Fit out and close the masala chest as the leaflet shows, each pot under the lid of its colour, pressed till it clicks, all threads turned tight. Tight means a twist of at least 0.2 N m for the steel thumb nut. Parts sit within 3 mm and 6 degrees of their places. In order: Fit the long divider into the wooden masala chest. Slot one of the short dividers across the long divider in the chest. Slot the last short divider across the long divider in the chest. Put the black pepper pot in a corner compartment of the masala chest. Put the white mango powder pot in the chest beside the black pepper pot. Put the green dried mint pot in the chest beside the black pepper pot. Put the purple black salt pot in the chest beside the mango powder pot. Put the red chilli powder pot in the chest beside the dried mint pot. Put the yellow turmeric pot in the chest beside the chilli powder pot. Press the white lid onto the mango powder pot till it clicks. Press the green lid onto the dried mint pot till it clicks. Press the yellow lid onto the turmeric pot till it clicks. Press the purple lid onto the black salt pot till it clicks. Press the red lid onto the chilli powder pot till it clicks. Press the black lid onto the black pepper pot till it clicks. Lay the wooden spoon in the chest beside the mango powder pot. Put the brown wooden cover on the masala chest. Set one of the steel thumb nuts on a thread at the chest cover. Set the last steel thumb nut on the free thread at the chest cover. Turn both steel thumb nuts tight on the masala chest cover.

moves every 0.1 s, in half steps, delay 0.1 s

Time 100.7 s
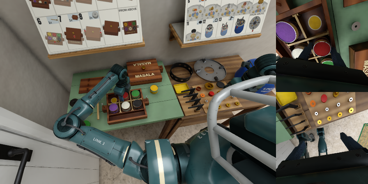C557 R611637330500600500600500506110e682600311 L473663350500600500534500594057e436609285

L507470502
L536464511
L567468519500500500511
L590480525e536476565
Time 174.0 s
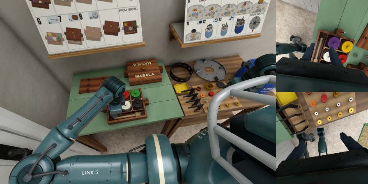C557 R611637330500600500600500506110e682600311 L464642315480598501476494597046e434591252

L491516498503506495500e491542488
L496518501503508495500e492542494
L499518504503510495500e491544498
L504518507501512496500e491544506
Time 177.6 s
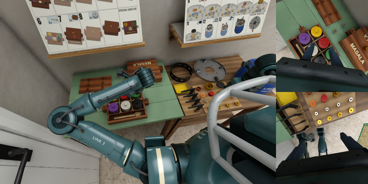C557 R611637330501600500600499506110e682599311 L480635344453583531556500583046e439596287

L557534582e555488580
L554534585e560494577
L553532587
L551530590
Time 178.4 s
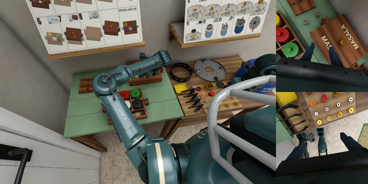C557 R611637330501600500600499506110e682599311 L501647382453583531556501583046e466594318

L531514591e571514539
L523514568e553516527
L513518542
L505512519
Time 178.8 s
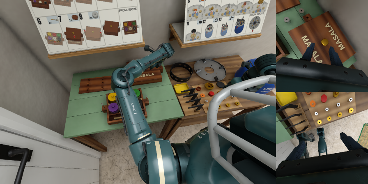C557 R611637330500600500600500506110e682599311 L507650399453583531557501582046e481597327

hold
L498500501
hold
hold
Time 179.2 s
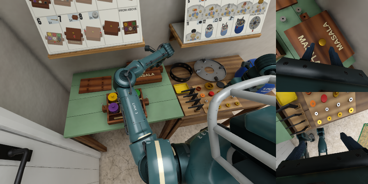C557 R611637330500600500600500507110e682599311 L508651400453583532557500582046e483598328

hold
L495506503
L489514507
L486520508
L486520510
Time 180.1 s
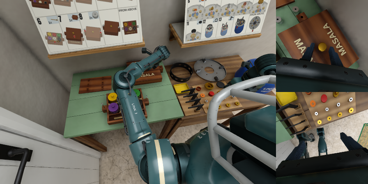C557 R611637330500600500600500506110e682599311 L503658403453583532557500582046e482602328

L495508503
hold
hold
L502500499500500500472
hold
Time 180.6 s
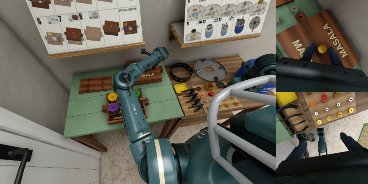C557 R611637330500600500600500506110e682599311 L502659404453583532557500582046e481603328

L500500500
hold
hold
hold
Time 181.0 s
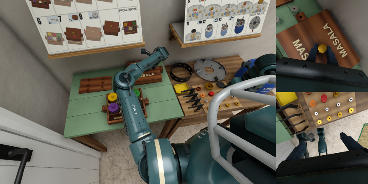C557 R611637330500600500600500506110e682599311 L503659404453583532557500582027e482603328

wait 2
L501486498
L505470495
L514452482
L526442464
L535442453e497458488
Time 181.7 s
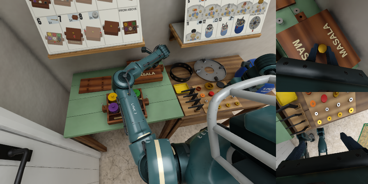C557 R611637330500600500600500506110e682599311 L504654402454583532557500582027e481600328

L539446446
L541448443
L540448442
L540450440
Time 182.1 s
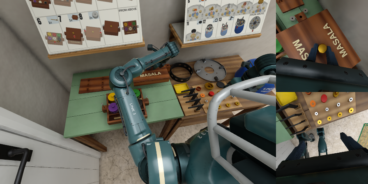C557 R611637330500600500600500506110e682599311 L512643391454583532557500582027e480592325

L533450439
L514456438e492454477
L493466436e479440462
L466478437e463450454
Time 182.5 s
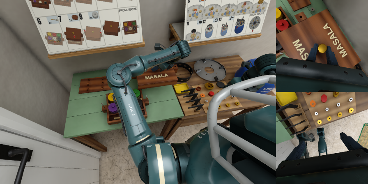C557 R611637330500600500600500506110e682599311 L518633378454583532557500582027e479585322

L445490440500498500500e444474453
L435498443e434494454
L435498443e433502452
L435498443e435508449
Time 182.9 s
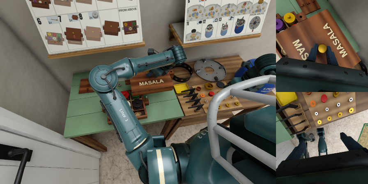C557 R611637330500600500600500506110e682599311 L508630365454583532557499582027e468578312

L435498445e438510446
L433498445499498502500
L433498445
L435498445500498500500
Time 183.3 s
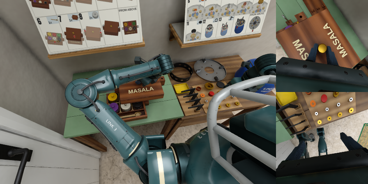C557 R611637330500600500600500506110e682599311 L494630353453583532557500582027e454581300

L435498445
L438498448500498500500
L446502453
L464510468
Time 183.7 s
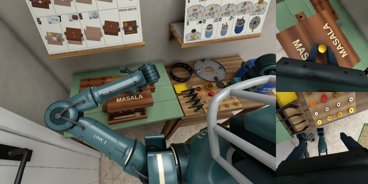C557 R611637330500600500600500506110e682599311 L480630341454583531556500583027e441588286

L483518484
L495512495
hold
hold
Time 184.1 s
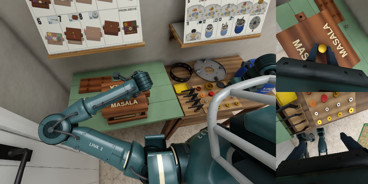C557 R611637330500600500600500506110e682599311 L475633336453583531555500583027e437593280

hold
L502500499
L500504500500498500500
L500508500
L500508500
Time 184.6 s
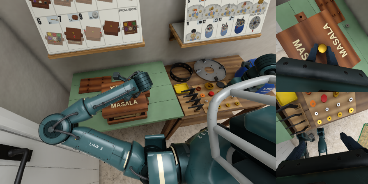C557 R611637330500600500600500506110e682599311 L475634336453583531555500584027e437593280

L502508499
L502508499
L500510500e499498498
L499510498e499498496
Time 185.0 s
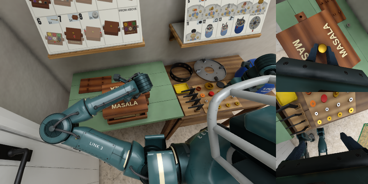C557 R611637330500600500600500507110e682599311 L475637337453583531555500584027e437594280

L501508498
L502508499
L500508500
L500508500
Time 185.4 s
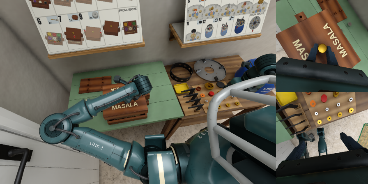C557 R611637330500600500600500506110e682599311 L475639336453583531555500584027e437594280

L502510499
L502510499
L500508500
L499508498
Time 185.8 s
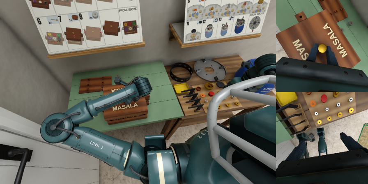C557 R611637330500600500600500506110e682599311 L475642337453583531555500584027e437595280

L501508498
L502508499
L500508500
L500508500
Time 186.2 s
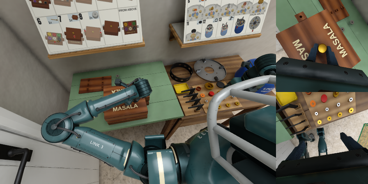C557 R611637330500600500600500506110e682599311 L475644336453583531555500584027e437596281

L500510500
L502510499
L501508498
L501508498
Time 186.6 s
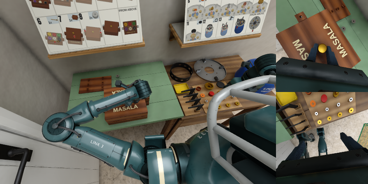C557 R611637330500600500600500506110e682599311 L475647337453583531555500584027e437597281

L500508500
L500508500
L500508500
L502510499
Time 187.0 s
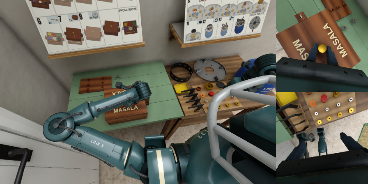C557 R611637330500600500600500506110e682599311 L475649336453583531555500584027e436598281

hold
L500498500
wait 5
L500498500500500500515
L500500500
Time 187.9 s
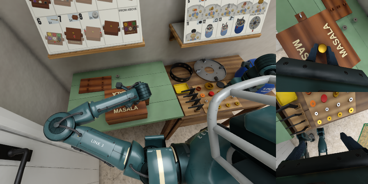C557 R611637330500600500600500506110e682599311 L475650337453583531555500584027e436598282

hold
hold
hold
L499492498
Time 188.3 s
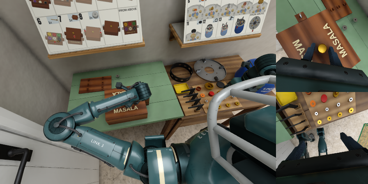C557 R611637330500600500600500506110e682599311 L475650337453583531555500584042e436598281

L500480500
L495466514503500505500
L489458534508500512500
L481470553514500521500
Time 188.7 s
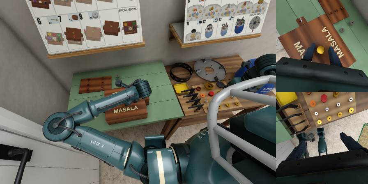C557 R611637330500600500600500506110e682599311 L474645339451581532555500584042e437597282

L475494567517502526500
L472512574520502528500
L472516574520502530500e525498547
L473516578520500530500e528496550
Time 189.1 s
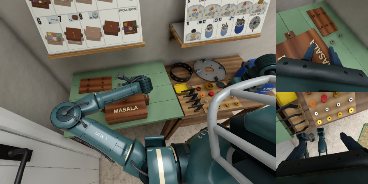C557 R611637330500600500600500506110e682599311 L469644353437565542555500583042e440595289

L473520584519502526500e530502550
L471524591513502517500
L471528593503502505500
L476530587495502491500
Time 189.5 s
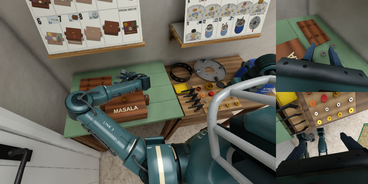C557 R611637330500600500600500506110e682599311 L462648372427549548555500583042e447595300

L481532576486502479500
L485528560482502472500
L490524546481502470500
L493520535480502470500
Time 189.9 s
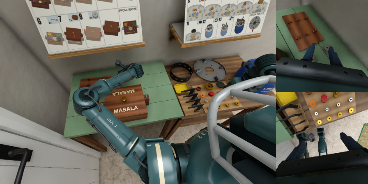C557 R611637330500600500600500507110e682599311 L458655387436564542556500583042e450598305

L496516530480502470500
L499516525480500470500
L500516523481500470500
L501522518484502473500
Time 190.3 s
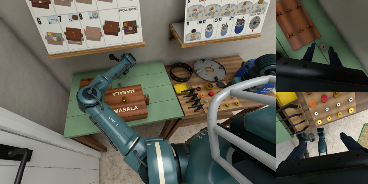C557 R611637330500600500600500507110e682599311 L457658393453583531556501583042e452600308

L500528515488502480500e512508515
L500526508493500489500
hold
hold
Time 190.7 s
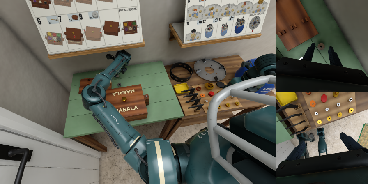C557 R611637330500600500600500506110e682599311 L457663396464590525557500582042e455602311

L500500500
L498510501
L498520501
L498524501
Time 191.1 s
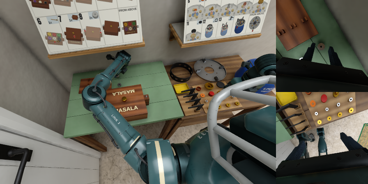C557 R611637330500600500600500506110e682599311 L457665396464590525557500582042e455602311

L498524501
L500522500
L500520500
hold
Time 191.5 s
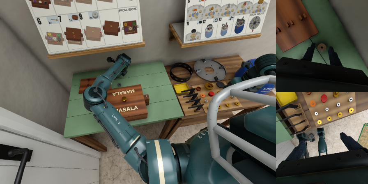C557 R611637330500600500600500506110e682599311 L457670396464590525557500582042e455604312

L500502500
L500500500500500500474
hold
hold
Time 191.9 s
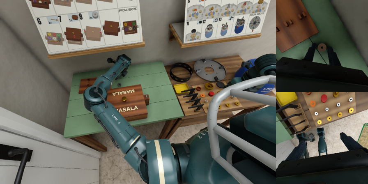C557 R611637330500600500600500506110e682599311 L456671396464590525557500582034e455605312

hold
hold
hold
hold
L500500500500500500490
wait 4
L506486490
L515472477
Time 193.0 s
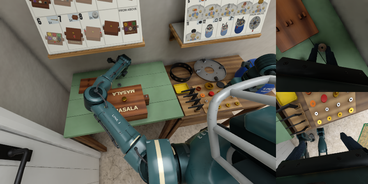C557 R611637330500600500600500506110e682599311 L457671396464590525557500582024e455605312

L529456455
L540448435
L548442423e475466461
L549442420
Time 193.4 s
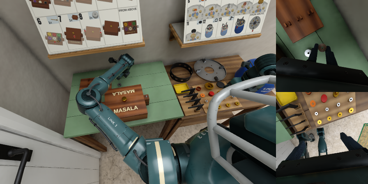C557 R611637330500600500600500507110e682599311 L462662387464590525557500582024e450601306

L551442420
L551444422
L556446423
L560450424
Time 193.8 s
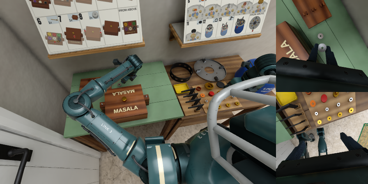C557 R611637330500600500600500506110e682599311 L474650370464590526557499582024e446595298

L569456425e509468495
L576460428e518462504
L581468432496500501500
L584478436
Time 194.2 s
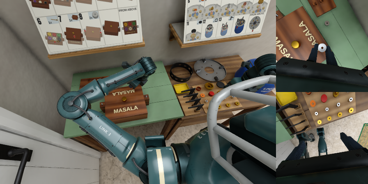C557 R611637330500600500600500506110e682599311 L488640354464590526557499582024e447589296

L588492443
L583510448
L557532466
L527542484e520502521
